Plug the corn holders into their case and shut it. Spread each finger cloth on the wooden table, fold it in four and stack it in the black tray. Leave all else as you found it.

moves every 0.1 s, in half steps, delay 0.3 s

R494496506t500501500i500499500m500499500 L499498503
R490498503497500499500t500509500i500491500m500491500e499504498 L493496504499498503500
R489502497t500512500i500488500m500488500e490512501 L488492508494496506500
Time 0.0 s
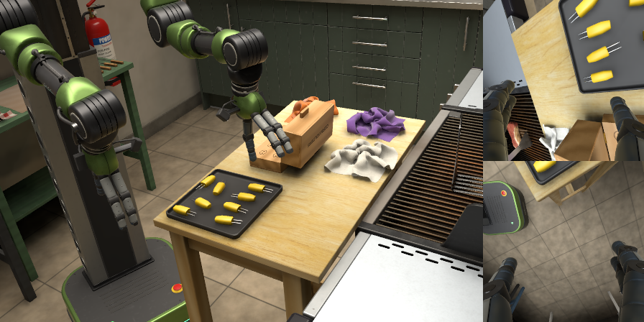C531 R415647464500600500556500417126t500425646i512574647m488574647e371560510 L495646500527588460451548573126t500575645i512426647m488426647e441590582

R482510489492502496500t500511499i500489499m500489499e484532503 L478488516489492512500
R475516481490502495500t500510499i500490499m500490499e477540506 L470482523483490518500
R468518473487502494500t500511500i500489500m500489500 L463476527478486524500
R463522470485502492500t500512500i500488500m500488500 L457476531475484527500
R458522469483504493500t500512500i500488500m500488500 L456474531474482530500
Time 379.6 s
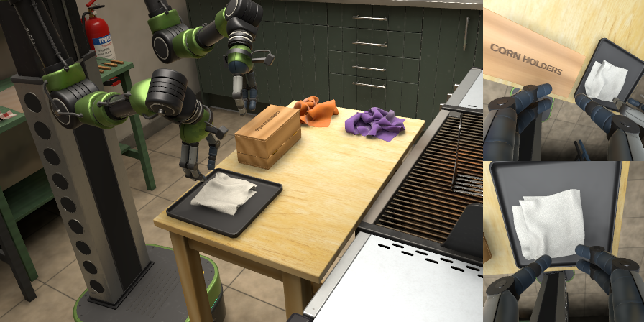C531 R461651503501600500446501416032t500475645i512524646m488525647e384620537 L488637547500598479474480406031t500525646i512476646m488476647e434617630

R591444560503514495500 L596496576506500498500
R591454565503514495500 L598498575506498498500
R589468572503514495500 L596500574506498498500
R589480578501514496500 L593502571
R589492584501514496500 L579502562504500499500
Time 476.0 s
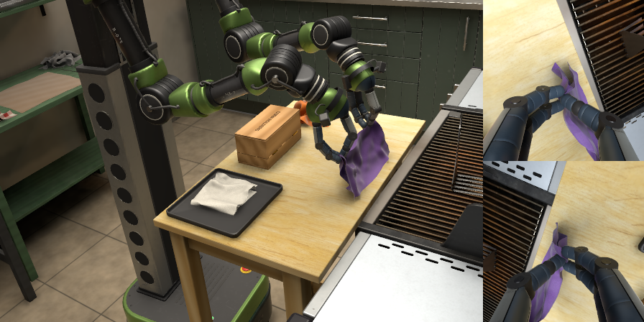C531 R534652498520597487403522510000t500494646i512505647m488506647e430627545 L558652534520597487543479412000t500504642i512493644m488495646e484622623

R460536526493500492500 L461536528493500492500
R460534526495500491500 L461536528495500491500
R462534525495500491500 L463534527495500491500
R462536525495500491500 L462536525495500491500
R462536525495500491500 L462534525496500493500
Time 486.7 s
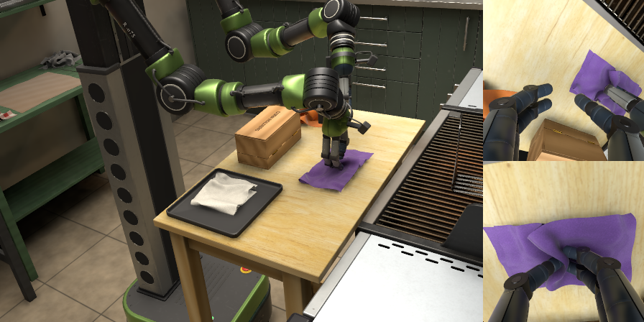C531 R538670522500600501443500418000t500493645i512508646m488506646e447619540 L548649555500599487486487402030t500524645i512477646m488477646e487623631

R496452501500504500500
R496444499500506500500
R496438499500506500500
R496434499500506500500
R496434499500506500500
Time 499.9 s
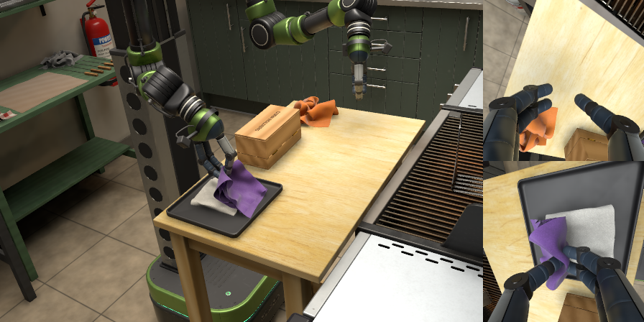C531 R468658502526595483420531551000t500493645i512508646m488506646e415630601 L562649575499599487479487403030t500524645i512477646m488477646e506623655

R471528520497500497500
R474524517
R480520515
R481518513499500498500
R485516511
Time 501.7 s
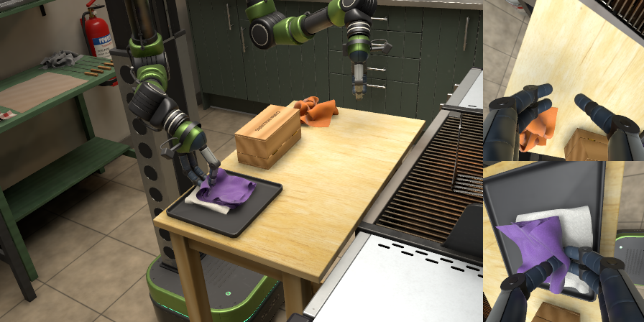C531 R459666508528594482420533550014t500484645i512515646m488515646e416627612 L562649575499599487479487403030t500524645i512477646m488477646e506623655

R494496506504500505500
R492494507504500507500
R487492506505500509500
R485490507506500511500
R486488509508500512500
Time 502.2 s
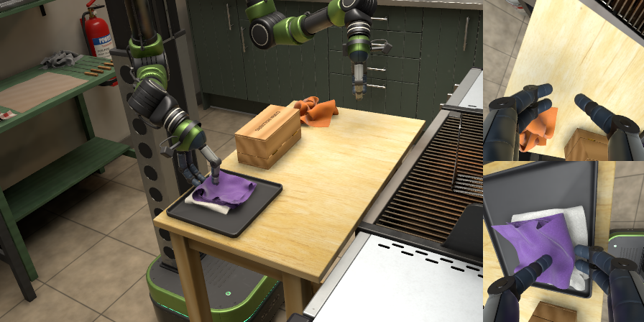C531 R457666509524596484419529551030t500476646i512523646m488523647e415628611 L562649575499599487479487403030t500524645i512477646m488477646e506623655

R486488509508500512500
R487488511509500514500
R489484510508500512500
R492476509508498512500
R496462506508496512500
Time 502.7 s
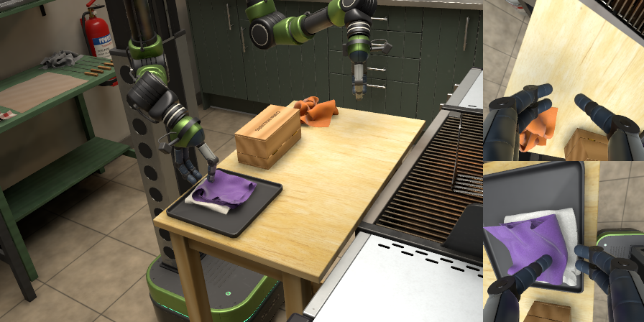C531 R454664510516598489417519552030t500476646i512523646m488523647e415628609 L562649575499599487479487403030t500524645i512477646m488477646e506623655

R501450502506494511500
R504446501505492509500
R504450501505494509500
R503466501
R501482502501498504500
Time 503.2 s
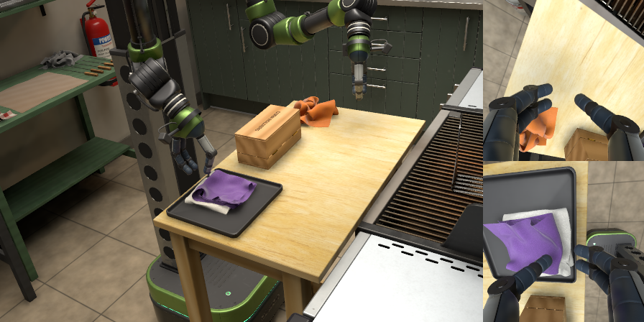C531 R454658511509599494415510551030t500476646i512523646m488523647e415629605 L562649575499599487479487403030t500524645i512477646m488477646e506623655

hold
hold
hold
R501502489
R505508475503502501500
R511516456504504505500
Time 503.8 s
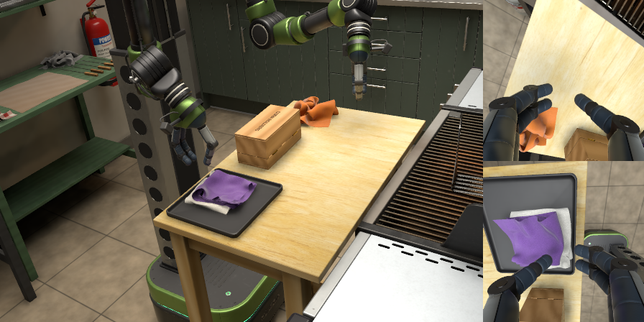C531 R454652511505600496413507549030t500476646i512523646m488523647e416630600 L562649575499599487479487403030t500524645i512477646m488477646e506623655

R517522442504506507500
R517532436504506507500
R514538441504506507500
R508544461
R503546482
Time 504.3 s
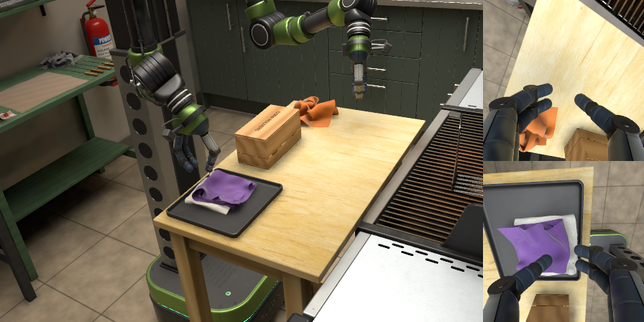C531 R456655504503600498414503551030t500476646i512523646m488523647e418631590 L562649575499599487479487403030t500524645i512477646m488477646e506623655

R499546496500502500500
R497542503
R497532503
R497524503
hold
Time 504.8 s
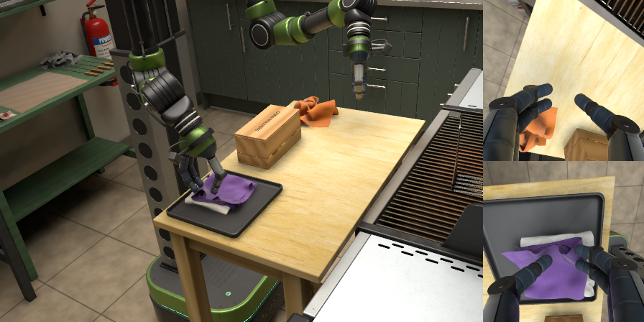C531 R458665497500600500415500553030t500476646i512523646m488523647e419631587 L562649575499599487479487403030t500524645i512477646m488477646e506623655

hold
hold
hold
hold
R501486502
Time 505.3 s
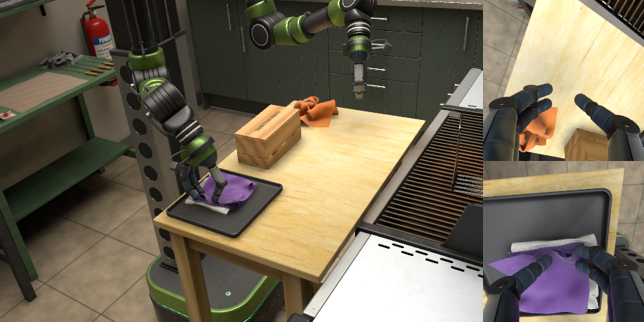C531 R457669497500600500415500553030t500476646i512523646m488523647e419631588 L562649575499599487479487403030t500524645i512477646m488477646e506623655

R502468506
R509448514
R515436527
R531448549
R544472570
R548502575
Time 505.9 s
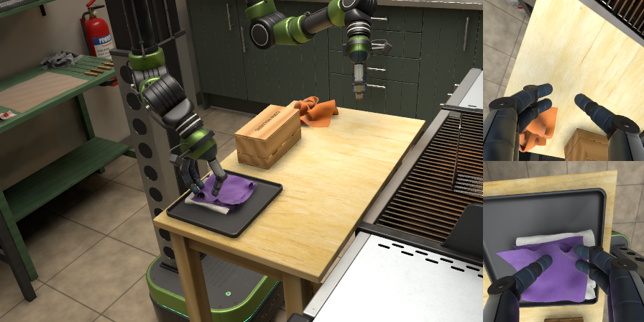C531 R458664498500600500415500553030t500476646i512523646m488523647e419631588 L562649575499599487479487403030t500524645i512477646m488477646e506623655

R540524565
R525538544500500500500
R513544525
R504542511
R499534504
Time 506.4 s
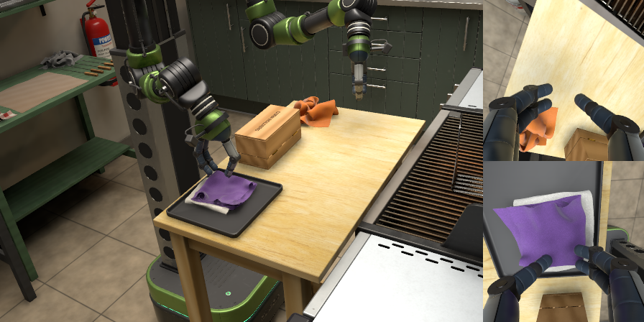C531 R467662512500600500415500553030t500476646i512523646m488523647e415630595 L562649575499599487479487403030t500524645i512477646m488477646e506623655

R502522499
R504512494
R509504489
R512500486
R514500485
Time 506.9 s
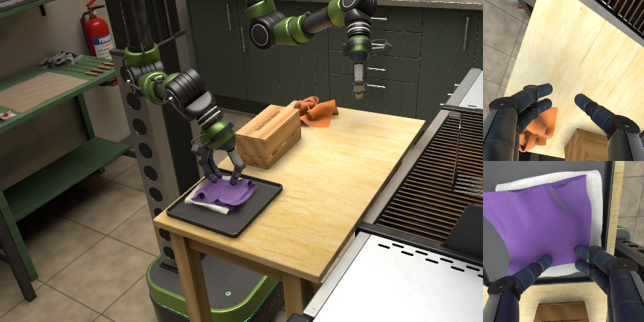C531 R468669513500600500415500553030t500476646i512523646m488523647e414630597 L562649575499599487479487403030t500524645i512477646m488477646e506623655

R514500485
R509498489
hold
R500498500
hold
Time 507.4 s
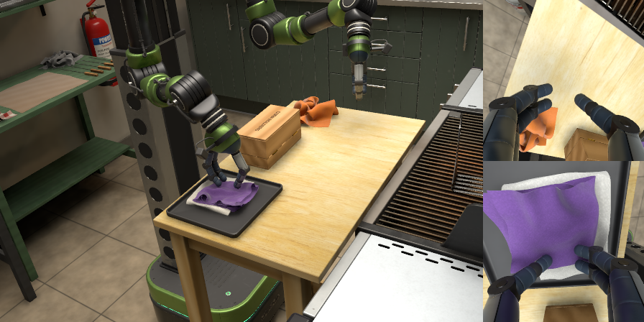C531 R471669509500600500415500553030t500476645i512523646m488523647e416631594 L562649575499599487479487403030t500524645i512477646m488477646e506623655

hold
R499484503t500505500i500496500m500495500 L497500505t500496500i500504500m500505500
R499468503 L497500509
R503442501t500505500i500496500m500495500 L493500517498502501500t500496500i500504500m500505500
R507424502500496500500t500505500i500496500m500495500 L488500527t500496500i500504500m500505500
R527418506497490499500i500496500m500496500 L480504542496504501500t500496500i500504500m500504500
R549424513497484497500t500503499i500499500m500498499 L476504554496506501500t500499500i500501500m500501500
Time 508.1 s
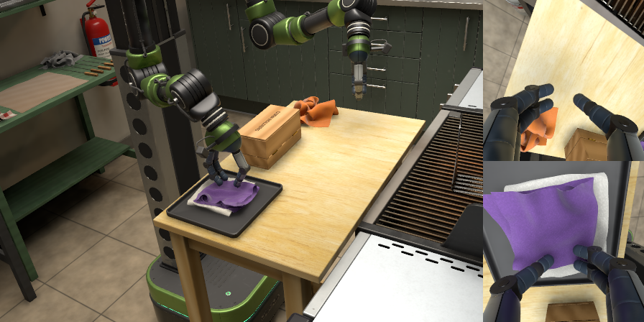C531 R471667509500600500415500553024t500479646i512520646m488520647e416631593 L562649575499599487479487403024t500521645i512479646m488480647e506624655

R575430517497476497500t500508497i500494498m500493498 L478504549t500496499i500503499m500503499
R594436522496468495500t500502500i500499500m500498500 L483504539499504503500t500498500i500502500m500501500
R606442526496464495500t500505498i500495499m500495499 L483504539499504503500t500496499i500503499m500504499
R609448536496460495500t500496502i500500501m500502501 L480504547497504503500t500491497i500507498m500508498
R607456549496458495500 L476506556496506501500t500499500i500501500m500501500
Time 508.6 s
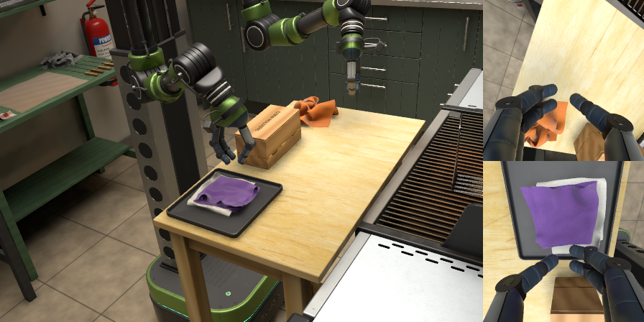C531 R478652510501600498411502546012t500486644i512516646m488514646e420631586 L558650583498599485476485404016t500517645i512483646m488485646e501626661

R603464563497456497500m500503501 L473506559496506501500t500503501i500499501m500497501
R597476578497454499500 L476504554497506503500t500505502
R593488590498452501500 L480504542
R588496595500452500500 L488502527
R584502596500452500500 L492502515
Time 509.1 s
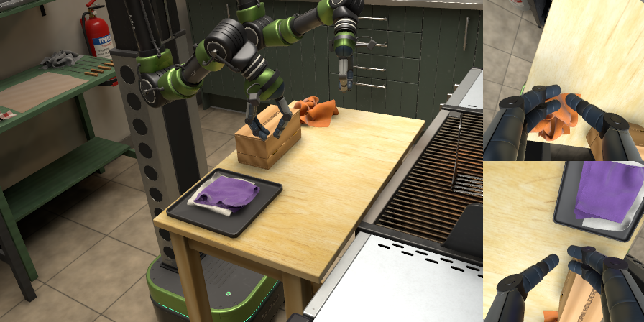C531 R503641519504600496401505516012t500485646i512514646m488514646e430630577 L554651594496598483473483405009t500514644i512487646m488487646e494629669

R583502599500452500500 L494500515498502501500
R579506600501452502500 L490500520
R574510604501454502500 L487502530498502501500
R567518608501454504500 L482504535498504501500
R555528610501456504500 L483502533
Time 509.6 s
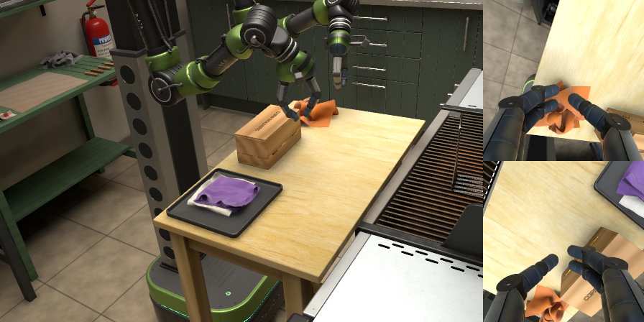C531 R519641537504600496401504485012t500484646i512514646m488514647e436629576 L552651598495598482472481406012t500515645i512486646m488486646e492629671

R544536610503458503500 L486502528498502501500
R534540605503462503500 L492500520498502501500
R529540594503466503500 L494500513
R521534577503472503500 L494500508
R514526556503480503500 L496500506
